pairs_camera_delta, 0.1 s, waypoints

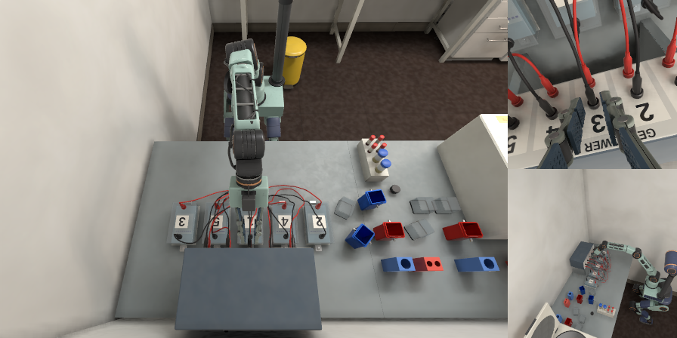R -12 190 649, 0 88 48, 100 0 0, 24. Base. Camera 889, 0 -44 -90

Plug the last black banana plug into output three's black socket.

position x=+0 y=-63 z=-21 rotation rx=+0.2 ry=-0.2 rz=-0.7 grip=+31 | base forward=+0 left=+1 turn_left=+0.0
